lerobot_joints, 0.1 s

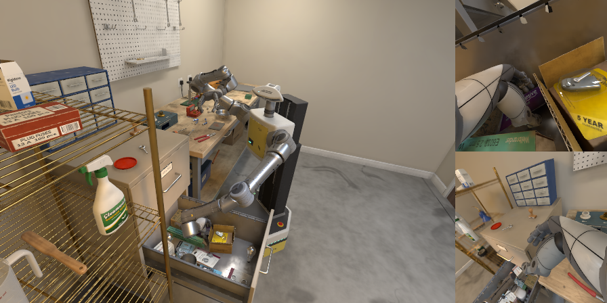R joints 106 60 -40 125 -101 99 -43, 458 -33 1162, 38 67 -64, 86 -50 -1, 49, tips 13 18 134, 25 83 136, 7 84 135, -11 84 131. L joints 58 31 -84 50 131 -82 -104, 531 202 458, -34 -2 -94, 51 84 -20, 64, tips 12 -11 134, 25 -91 136, 6 -91 136, -11 -92 132. Torso joints 518. Camera 886 1086 1578, -40 -77 -49, -90 42 6
{"right_j1.pos": 106.4, "right_j2.pos": 59.8, "right_j3.pos": -40.4, "right_j4.pos": 125.1, "right_j5.pos": -101.4, "right_j6.pos": 98.8, "right_j7.pos": -43.2, "right_grip.pos": 47, "right_thumb_x.pos": 13.3, "right_thumb_y.pos": 18.3, "right_thumb_z.pos": 133.6, "right_index_x.pos": 24.9, "right_index_y.pos": 83.3, "right_index_z.pos": 135.6, "right_middle_x.pos": 6.5, "right_middle_y.pos": 83.9, "right_middle_z.pos": 135.1, "right_ring_x.pos": -11.1, "right_ring_y.pos": 84.5, "right_ring_z.pos": 131.4, "left_j1.pos": 57.8, "left_j2.pos": 31.4, "left_j3.pos": -84.3, "left_j4.pos": 49.6, "left_j5.pos": 131.4, "left_j6.pos": -81.9, "left_j7.pos": -103.7, "left_grip.pos": 62, "left_thumb_x.pos": 12.0, "left_thumb_y.pos": -10.6, "left_thumb_z.pos": 133.9, "left_index_x.pos": 24.9, "left_index_y.pos": -91.3, "left_index_z.pos": 135.6, "left_middle_x.pos": 6.3, "left_middle_y.pos": -90.7, "left_middle_z.pos": 135.6, "left_ring_x.pos": -11.3, "left_ring_y.pos": -92.4, "left_ring_z.pos": 131.5, "t1.pos": 518.2}

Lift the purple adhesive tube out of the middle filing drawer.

{"right_j1.pos": 106.4, "right_j2.pos": 59.8, "right_j3.pos": -40.3, "right_j4.pos": 124.8, "right_j5.pos": -101.3, "right_j6.pos": 98.8, "right_j7.pos": -43.4, "right_grip.pos": 48, "right_thumb_x.pos": 13.2, "right_thumb_y.pos": 18.5, "right_thumb_z.pos": 133.8, "right_index_x.pos": 24.9, "right_index_y.pos": 83.2, "right_index_z.pos": 135.7, "right_middle_x.pos": 6.5, "right_middle_y.pos": 84.0, "right_middle_z.pos": 135.0, "right_ring_x.pos": -11.1, "right_ring_y.pos": 83.8, "right_ring_z.pos": 131.4, "left_j1.pos": 57.1, "left_j2.pos": 29.2, "left_j3.pos": -84.4, "left_j4.pos": 45.8, "left_j5.pos": 131.2, "left_j6.pos": -82.6, "left_j7.pos": -105.5, "left_grip.pos": 62, "left_thumb_x.pos": 11.9, "left_thumb_y.pos": -10.9, "left_thumb_z.pos": 133.9, "left_index_x.pos": 24.9, "left_index_y.pos": -91.2, "left_index_z.pos": 135.6, "left_middle_x.pos": 6.2, "left_middle_y.pos": -91.1, "left_middle_z.pos": 135.6, "left_ring_x.pos": -11.3, "left_ring_y.pos": -92.1, "left_ring_z.pos": 131.5, "t1.pos": 516.7}
